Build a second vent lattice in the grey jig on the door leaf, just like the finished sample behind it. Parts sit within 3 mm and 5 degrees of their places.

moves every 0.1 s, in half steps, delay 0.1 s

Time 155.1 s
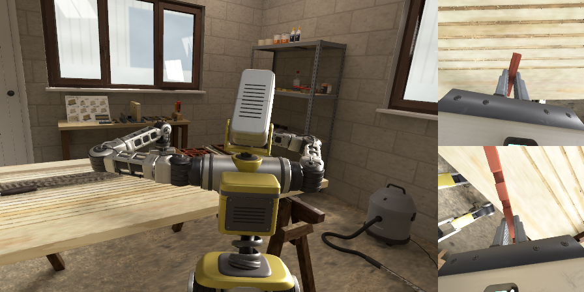C515 R538615549500600501499499600013e609572539 L444615539500600500596500529013e400579485

R601500461
R601498459
R603500458
R603500458
R603500458
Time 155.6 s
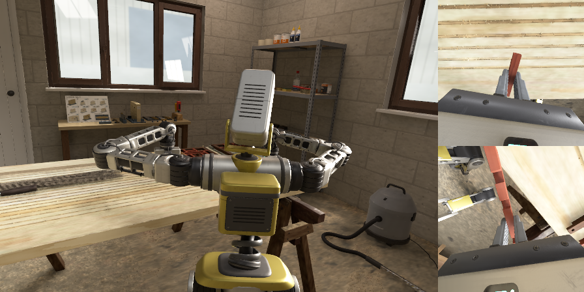C515 R566615539500600501499499600013e635575523 L448615541500600500596500529013e401578488

R603500460
R603500460
R603500460
R601500459
R584500465
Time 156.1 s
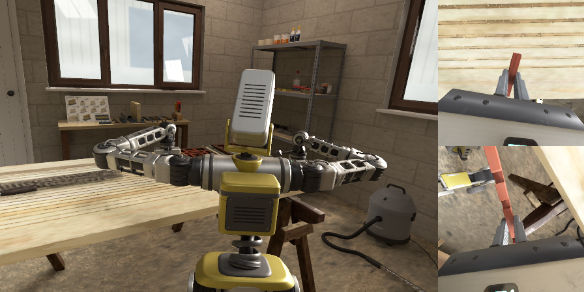C515 R594615528500600500499500600013e655579493 L448615541500600500596500529013e401578488

R560498475
R534500487
R514500497
hold
hold
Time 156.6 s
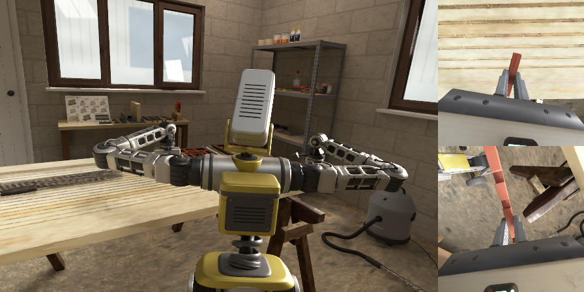C515 R608615522500600500499500600013e658579474 L448615541500600500596500529013e401578488

R500500500
B498500498
B495500491
B490500481
B484500471
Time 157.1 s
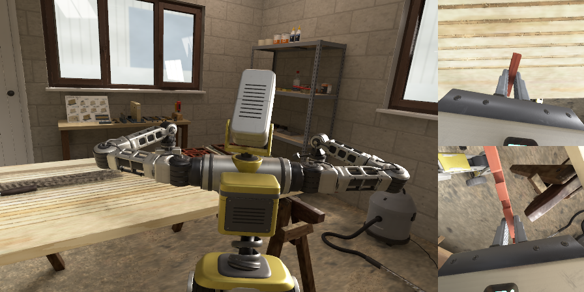C515 R609615519500600500500500600013e659579472 L449615541500600500596500527013e402578489

R501498498 L502498500 B478501462
B474501454
B470502446
R500500500500502500500 L500500502 B466502438
R500500498 B463502432
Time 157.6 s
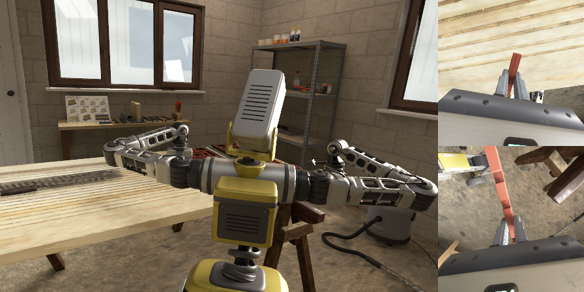C515 R618615491500600500517500598013e659579440 L464615540500600500599500510013e407578496

B461502427
B458503424
B456504421
B456504419
L500500500 B456503419
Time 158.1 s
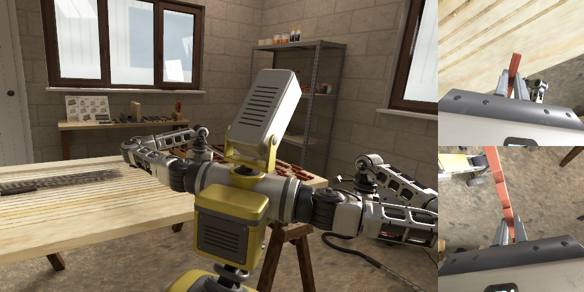C515 R621615442500600500545500589013e646579383 L487615532500600500598500482013e420578506

B456503420
B457503423
B460503426
B462503430
B465502436
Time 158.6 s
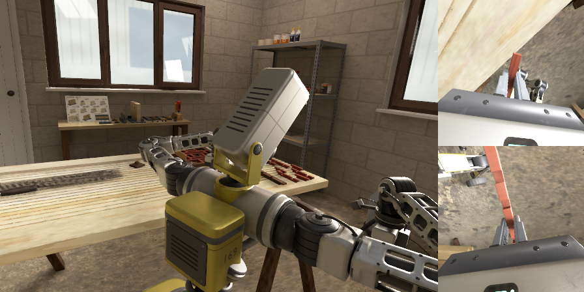C515 R610615393500600500569500572013e616579328 L508615518500600500589500454013e436578513

B469502443
B473501450
B477501458
L498500500 B482500468
R500500502 B488500477
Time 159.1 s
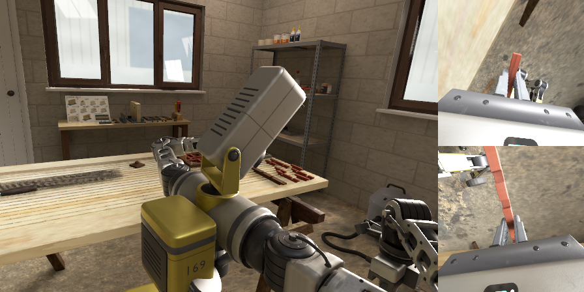C515 R595615364500600500582500558013e586579297 L519615506500600500579500438013e449578514

B493500487
R502500501 L500500500 B499500495
R500500502 B505500499
B511500499
B516500497
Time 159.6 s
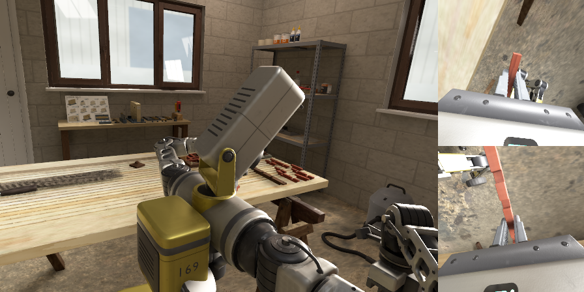C515 R593615360500600500584500555013e580579291 L521615504500600500576500435013e452578515

B522500495
B528500493
B534500492
B540499491
B545499490
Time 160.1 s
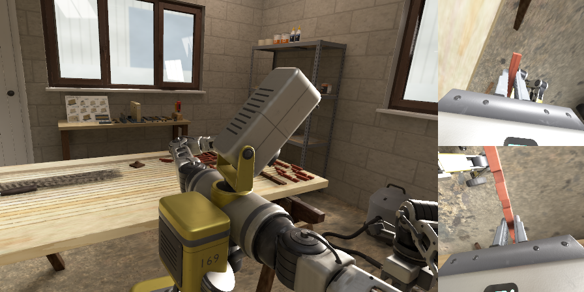C515 R605615366500600500585500553013e589579297 L536615512500600500575500434013e465578523

B550500489
B554500488
B558499487
B561499487
B565499486
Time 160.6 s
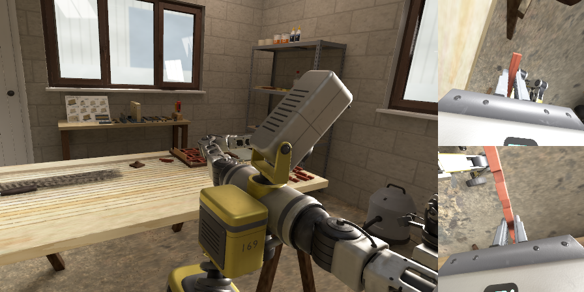C515 R628615376500600500587500549013e608579308 L566615525500600500572500430013e494578539

B567499485
B570499484
B571499484
B573499484
B573499484
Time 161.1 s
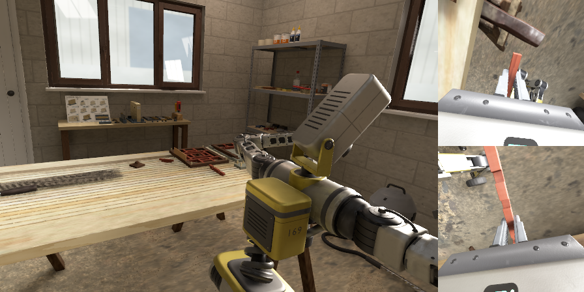C515 R659615388500600500590500544013e635579321 L606615541500600500568500426013e534578558

B574499484
B573499484
B572499484
B571499485
B569499485
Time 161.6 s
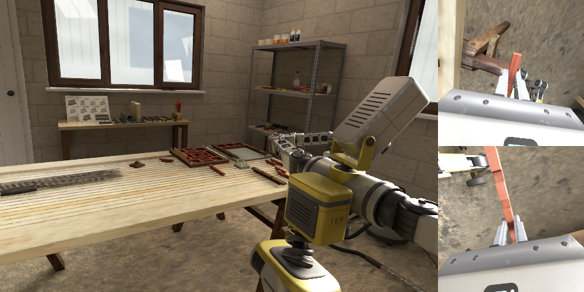C515 R692615399500600500592500539013e664579333 L648615555500600500563500422013e578578576

B567499485
B564499486
B560499487
B556500487
B553500488
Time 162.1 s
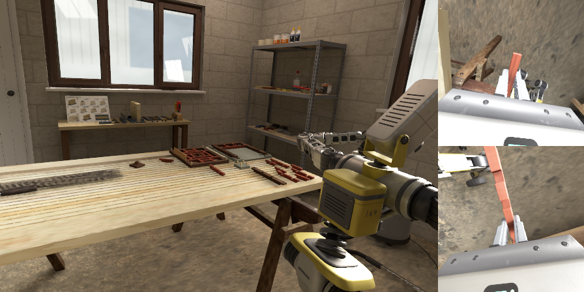C515 R722615407500600500594500534013e691579343 L687615565500600500559500419013e618578590

B548500490
B543499491
B538499491
B533500493
B527500494
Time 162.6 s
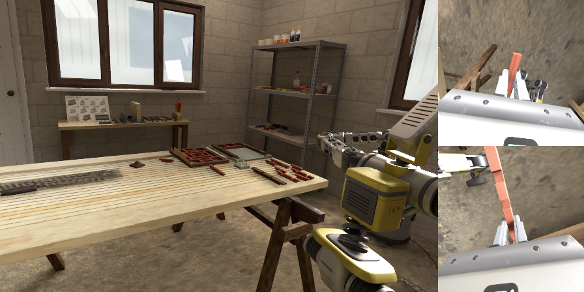C515 R743615412500600500595500530013e710579349 L713615570500600500556500417013e647578599

L498500500 B521500495
B515500497
B508500498
hold
hold
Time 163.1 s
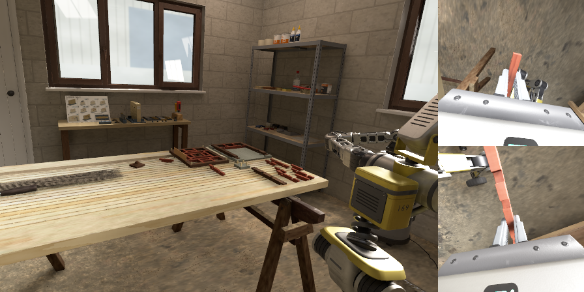C515 R750615413500600500596500529013e718579351 L723615572500600500555500416013e659578602

hold
hold
hold
B502500502
B505500506
B510500512
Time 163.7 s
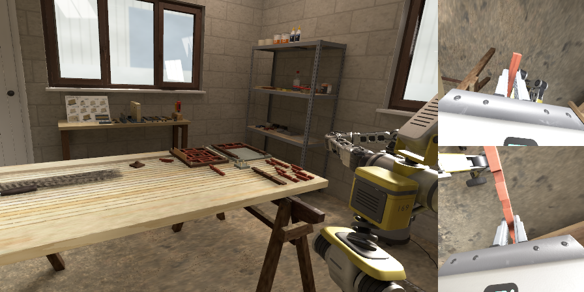C515 R750615414500600500596500529013e719579351 L722615572500600500555500417013e659578602

B515500519
B521500525
B525501530
R502500501 B530501536
L498500500 B534501541
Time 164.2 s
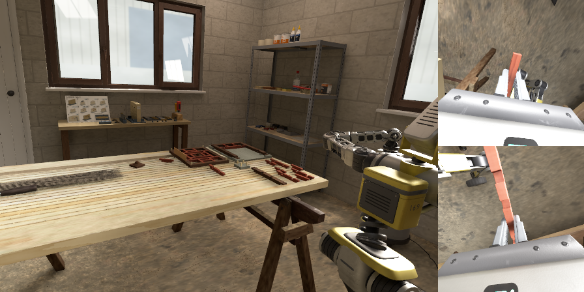C515 R765615425500600500593500537013e736579359 L723615580500600500562500422013e658578604

B538502546
B542502551
B546502556
B549503561
B553504565
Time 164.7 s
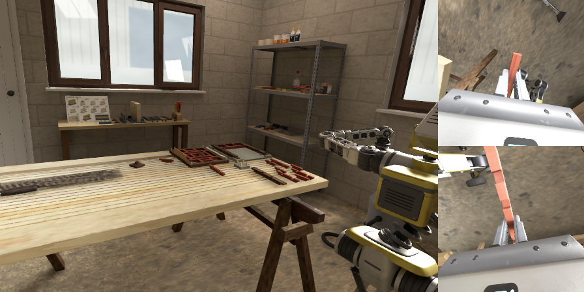C515 R793615453500600500584500554013e775579382 L722615598500600500576500435013e653578609

R499500502 L499502502 B556504568
R500500502 B559504572
B561504575
L498500500 B563504578
B565505580
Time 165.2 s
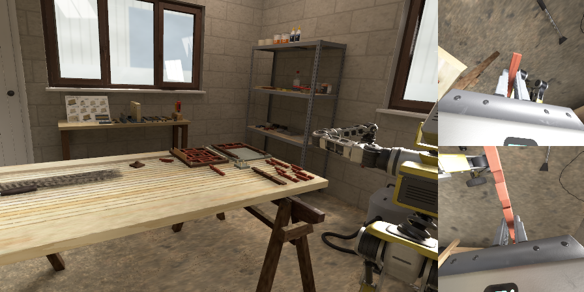C515 R821615502500600500566500575013e823579427 L714615622500600500591500458013e645578614

B567505582
B569505584
B570505585
B570506585
B570506585
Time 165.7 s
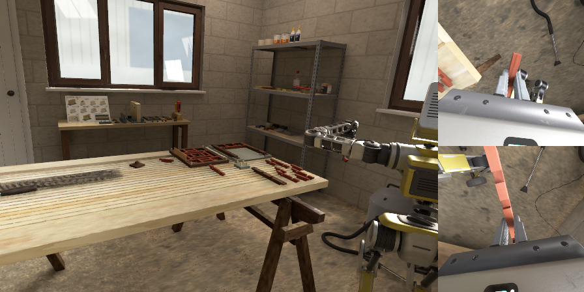C515 R837615565500600500540500592013e862579494 L698615646500600500599500488013e635578617

B570506586
B569505586
B568505584
B567505582
B566505581
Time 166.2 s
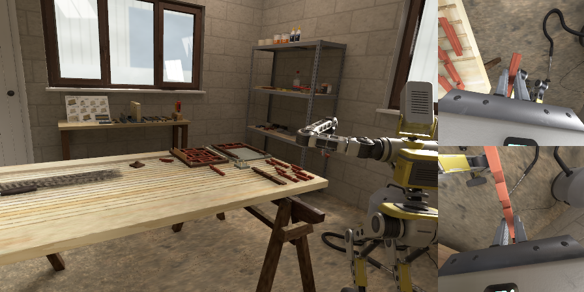C515 R832615632500600500509500600013e878579572 L674615664500600500598500520013e624578617

B565505579
B563504576
B560504573
L500500500 B557504570
B554503566
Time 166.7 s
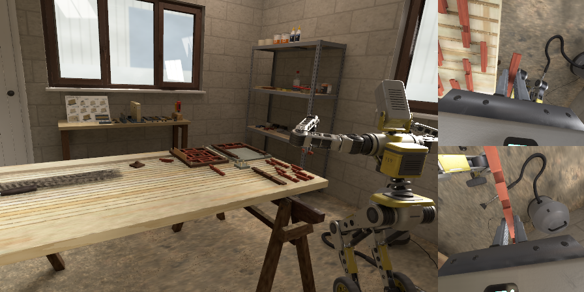C515 R810615688500600500480501598013e870579645 L649615674500600500588500547013e615578614

B551503562
B547502558
L500500500 B543502554
B539502549
B536502543
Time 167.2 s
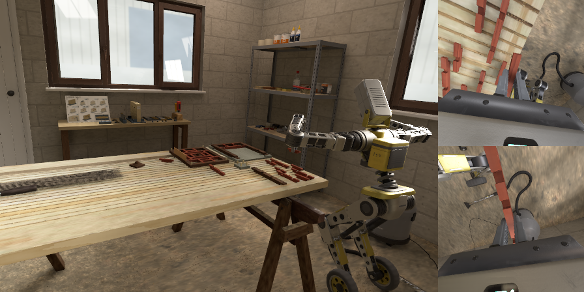C515 R782615725500600500459500591013e850579698 L629615676500600500576500565013e608578609

L500500500 B531501538
B526500532
R501500498 B522500527
B518500521
B513500515
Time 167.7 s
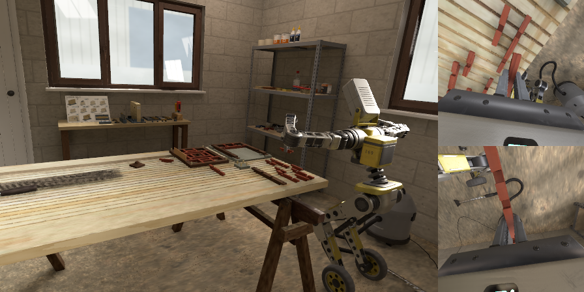C515 R763615743500600500447500585013e832579727 L617615675500600500567500575013e605578606

R502500500 L500500502 B507500509
hold
R502498500
hold
hold
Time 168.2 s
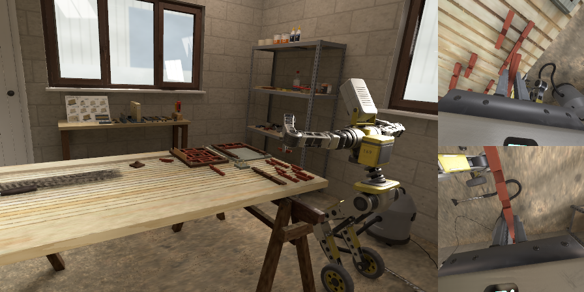C515 R760615746500600500445500584013e828579733 L615615675500600500565500576013e604578606

hold
B502500500
B507500500
B514500500
B521500500
B528500499
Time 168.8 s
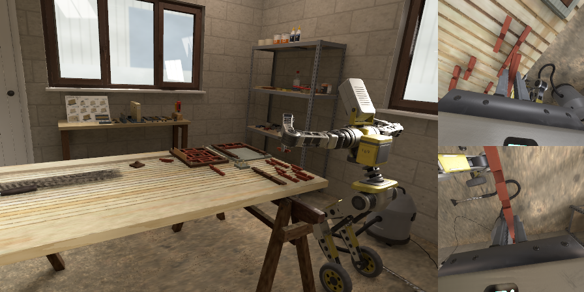C515 R757615750500600500445500584013e825579737 L612615679500600500565500576013e601578610

B534500499
B540500499
B545500499
B551500499
B556500499
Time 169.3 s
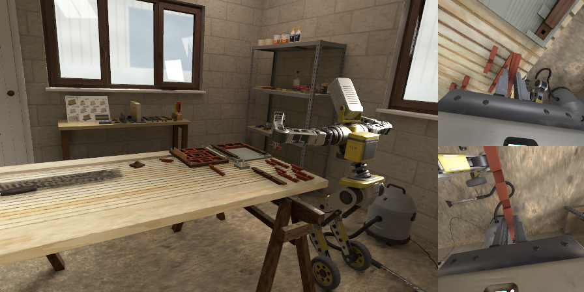C515 R747615766500600500446500584013e816579751 L601615696500600500565500576013e592578625

B560500499
B563500499
B566500499
B569500499
B571500499
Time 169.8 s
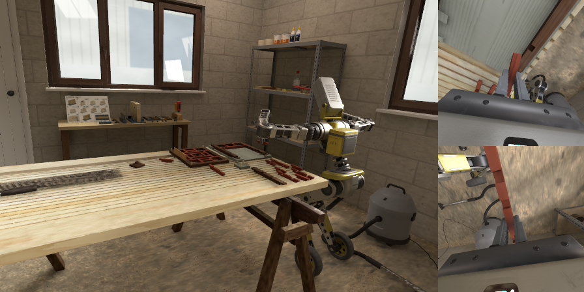C515 R728615795500600500446500584013e799579778 L583615725500600500566500575013e574578653

B572500498
B573500498
B573500499
B572500499
B570500499
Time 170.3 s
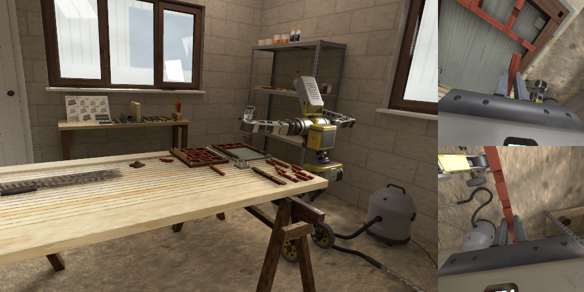C515 R707615828500600500447500585013e778579811 L562615759500600500566500575013e552578687

B568500498
B565499499
B562499499
B558500499
B553500499
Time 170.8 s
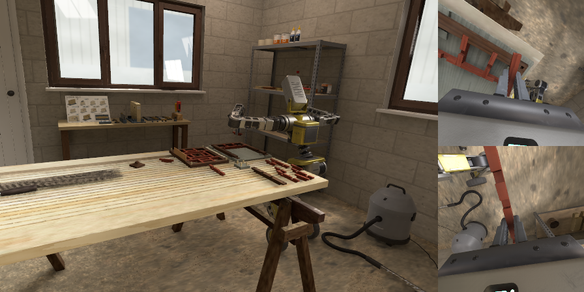C515 R689615858500600500447500585013e759579841 L543615790500600500566500575013e533578718

B548500499
B543500499
B538500499
B532500499
B525500500
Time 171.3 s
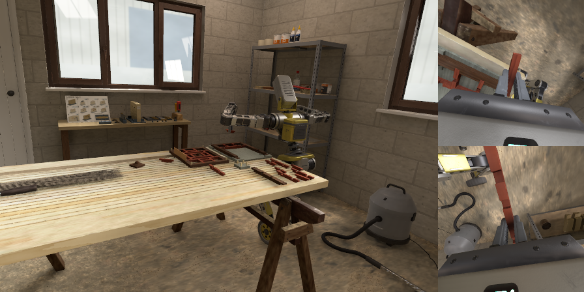C515 R676615880500600500447500585013e744579865 L529615812500600500567500575013e517578743

B518500500
B511500500
hold
hold
hold
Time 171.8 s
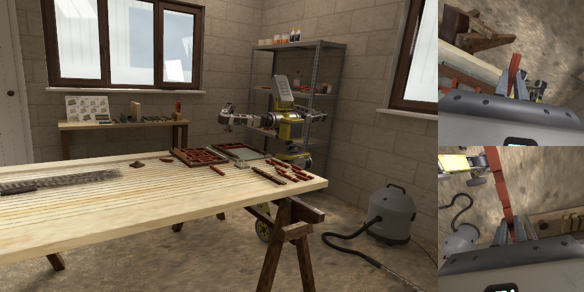C515 R673615884500600500447500585013e741579870 L527615816500600500567500575013e514578748

hold
hold
B500500502
B499500507
B499500515
B498500523
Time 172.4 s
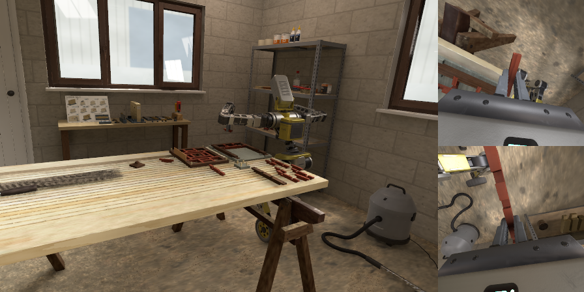C515 R672615884500600500447500585013e740579870 L527615815500600500566500575013e515578746

B498500531
L500500498 B497500538
R498500500 B496500546
B496500552
B496500558
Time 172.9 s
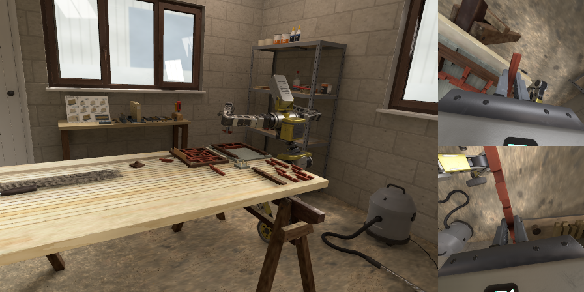C515 R661615886500600500436500577013e730579881 L525615799500600500556500583013e522578729

L500500500 B495499563
B494499569
B494500573
L500500498 B494500576
B494500579
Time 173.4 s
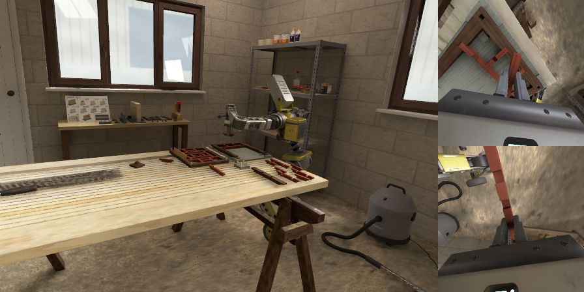C515 R637615886500600500420500559013e706579898 L527615769500600500534500594013e541578700

R500500500 B493499582
B493499583
B493499583
B494500583
B494500582
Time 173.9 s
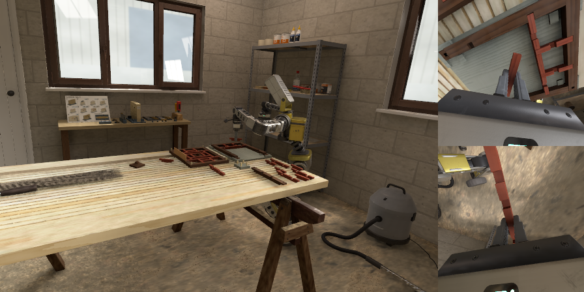C515 R609615878500600500405500532013e671579910 L540615732500600500504500600013e574578671

B494500580
B493499577
B494499574
B494500571
B495500566
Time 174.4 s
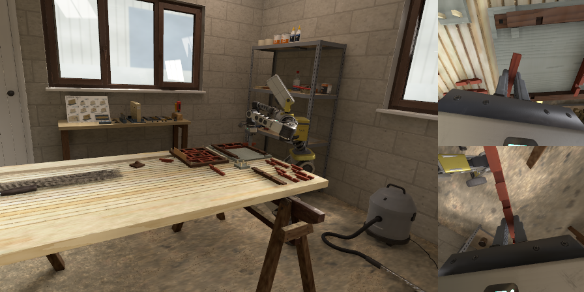C515 R586615862500600500400500503013e635579911 L563615703500600500474500597013e614578655

B495500560
B496500554
B496500548
L498500500 B497500541
B497500534
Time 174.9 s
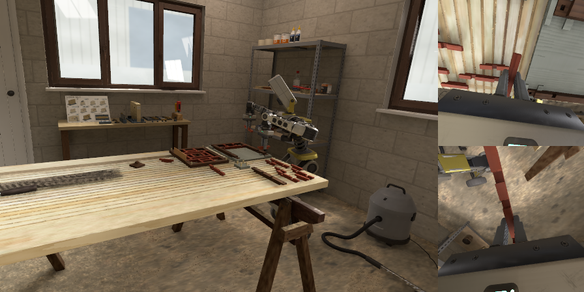C515 R572615846500600500402500481013e609579905 L584615685500600500454500589013e645578650

B498500527
L500500502 B498500519
R500500502 B499500510
L498500500
L498500500
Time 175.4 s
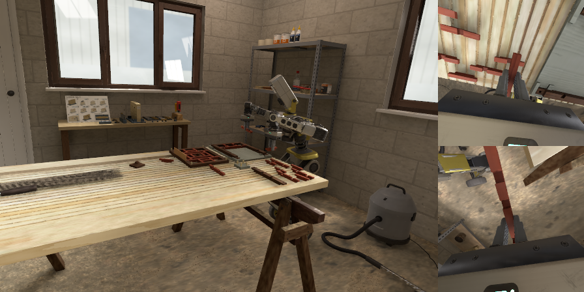C515 R568615839500600500404500472013e600579901 L594615680500600500446500584013e657578650

hold
hold
L484502520
L467504543
L452506565
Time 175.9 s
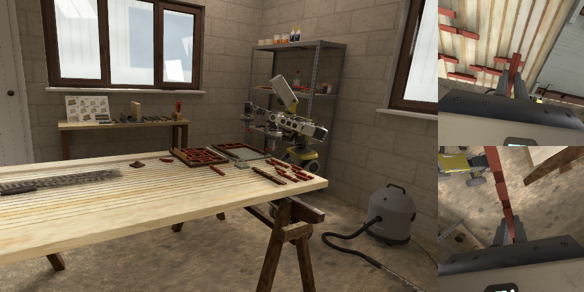C515 R568615839500600500404500472013e600579901 L593616682500600500446500584013e655578650

L442508582500502500500
L436508590
L436508590
L436508590e399490543
L435508588500502502500e405490550
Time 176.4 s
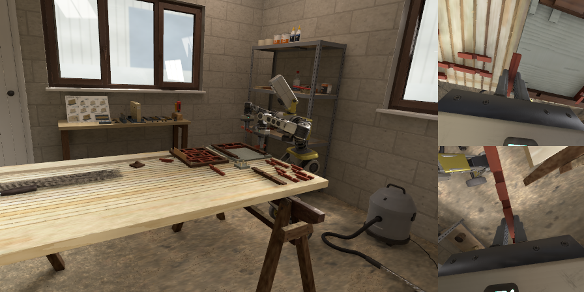C515 R568615840500600500404500472013e600579901 L577617703501600500447501585013e629576655

L435508588e411492557
L438508590
L436508590
L435508588
L435508588500502500500
